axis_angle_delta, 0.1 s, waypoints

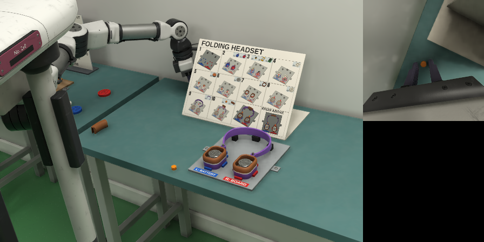R 873 -229 753, 5 -18 -98, -95 -31 1, 26. Base. Camera -683 -715 1546, 82 29 -49, 27 -96 -10

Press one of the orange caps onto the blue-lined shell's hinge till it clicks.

position: -0.1 0.0 0.0; rotation: -0.09 -0.45 -0.89 0.5; gripper: 0.0
base: 0.0 0.1 0.0
